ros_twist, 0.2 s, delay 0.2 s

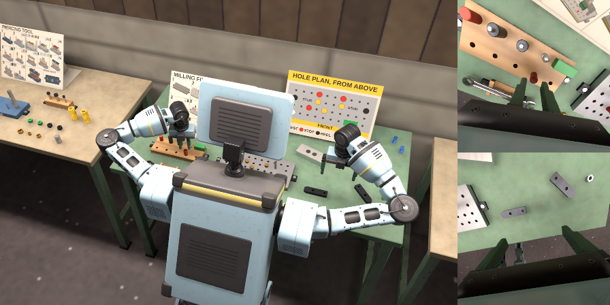R 377 -342 184, -1 0 -100, 0 -100 0, 110. L 439 342 79, 0 0 -100, 24 -97 0, 29. Base. Camera -763 -315 1468, 64 24 -73, 31 -95 -4

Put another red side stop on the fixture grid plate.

right_twist: {linear: {x: 0.000, y: 0.000, z: 0.000}, angular: {x: 0.00, y: 0.00, z: 0.00}}
right_gripper: {position: 0.110}
left_twist: {linear: {x: 0.000, y: 0.002, z: -0.051}, angular: {x: 0.00, y: 0.00, z: 0.00}}
left_gripper: {position: 0.029}
cmd_vel: {linear: {x: 0.000, y: 0.000}, angular: {z: 0.00}}
